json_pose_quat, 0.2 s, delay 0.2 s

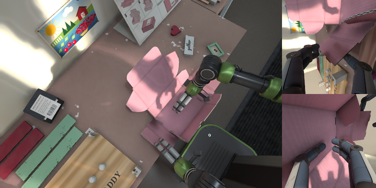R 448 3 31, 6 84 -55, 2 55 84, 15, tips 0 -17 146, 12 15 146, -12 16 147. L 408 190 109, 87 -15 -47, -47 8 -88, 51, tips 0 35 145, 12 -33 147, -12 -33 146. Base. Camera 440 242 826, 22 -23 -95, -79 -61 -3
{"right": {"position": [0.448, 0.003, 0.031], "rotation": [0.021, 0.022, 0.879, 0.476], "gripper": 0.015, "thumb": [0.000, -0.017, 0.146], "index": [0.012, 0.015, 0.146], "middle": [-0.012, 0.016, 0.147]}, "left": {"position": [0.408, 0.190, 0.109], "rotation": [0.329, -0.552, 0.657, -0.394], "gripper": 0.051, "thumb": [0.000, 0.035, 0.145], "index": [0.012, -0.033, 0.147], "middle": [-0.012, -0.033, 0.146]}, "base": [0.000, 0.000, 0.000]}

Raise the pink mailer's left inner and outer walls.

{"right": {"position": [0.444, 0.003, 0.023], "rotation": [0.016, 0.028, 0.870, 0.492], "gripper": 0.023, "thumb": [0.000, -0.024, 0.146], "index": [0.012, 0.015, 0.147]}, "left": {"position": [0.421, 0.115, 0.157], "rotation": [0.299, -0.505, 0.697, -0.411], "gripper": 0.049, "thumb": [0.000, 0.034, 0.145], "index": [0.012, -0.034, 0.147]}}
